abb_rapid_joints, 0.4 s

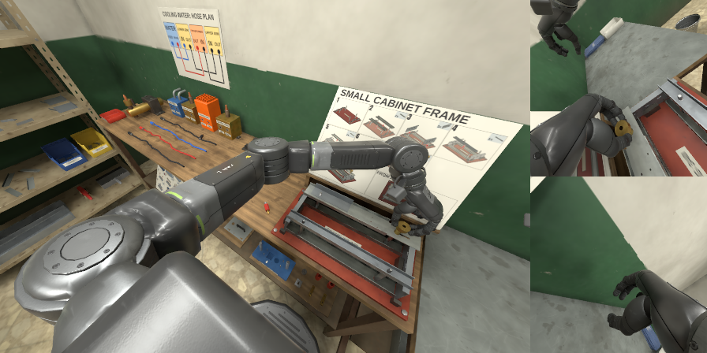R joints 80 69 -80 122 18 -92 78, 501 -410 237, 34 -42 -84, 75 -42 51, 33, tips 15 23 124, 24 70 125, 7 71 125, -10 40 66, -22 39 60. L joints 78 3 -77 67 93 -64 -35, 482 -138 124, 1 0 -100, 4 100 0, 25, tips 21 -26 124, 25 -67 126, 5 -64 125, -10 -43 56, -22 -42 51. Torso joints 336. Base. Head 34 46. Camera 67 43 579, 56 40 -72, 56 -83 -1
T_ROB_R: MoveAbsJ [79.9,69.5,-80.1,122.3,18.1,-91.9,78.1], vmax, fine, tool0;
T_ROB_R: g_MoveTo 32.7;
T_ROB_R: Set_thumb [14.9,22.9,124.1];
T_ROB_R: Set_index [23.5,70.1,124.9];
T_ROB_R: Set_middle [6.5,70.9,125.1];
T_ROB_R: Set_ring [-10.1,40.1,65.8];
T_ROB_R: Set_little [-21.7,38.9,59.6];
T_ROB_L: MoveAbsJ [77.8,3.3,-77.2,66.8,93.1,-63.9,-34.9], vmax, fine, tool0;
T_ROB_L: g_MoveTo 24.6;
T_ROB_L: Set_thumb [21.2,-26.1,124.2];
T_ROB_L: Set_index [24.6,-66.9,125.5];
T_ROB_L: Set_middle [4.5,-64.5,124.5];
T_ROB_L: Set_ring [-10.1,-42.8,55.7];
T_ROB_L: Set_little [-21.9,-41.9,50.7];
Set_torso [336.1];
Set_base [0.0,0.0,0.0];
Set_head [34.4,45.7];

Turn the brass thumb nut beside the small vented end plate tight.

T_ROB_R: MoveAbsJ [79.9,69.3,-80.1,122.1,18.0,-91.9,78.1], vmax, fine, tool0;
T_ROB_R: g_MoveTo 32.6;
T_ROB_R: Set_thumb [15.1,23.2,124.1];
T_ROB_R: Set_index [23.5,70.2,124.9];
T_ROB_R: Set_middle [6.5,70.4,125.3];
T_ROB_R: Set_ring [-10.2,40.6,65.3];
T_ROB_R: Set_little [-21.5,38.9,59.7];
T_ROB_L: MoveAbsJ [77.7,3.1,-77.2,66.6,93.3,-64.2,-35.2], vmax, fine, tool0;
T_ROB_L: g_MoveTo 34.5;
T_ROB_L: Set_thumb [20.4,-20.2,124.3];
T_ROB_L: Set_index [24.9,-74.0,125.5];
T_ROB_L: Set_middle [5.4,-72.1,124.6];
T_ROB_L: Set_ring [-10.2,-42.4,56.5];
T_ROB_L: Set_little [-21.5,-41.9,50.7];
Set_base [0.1,0.1,0.0];
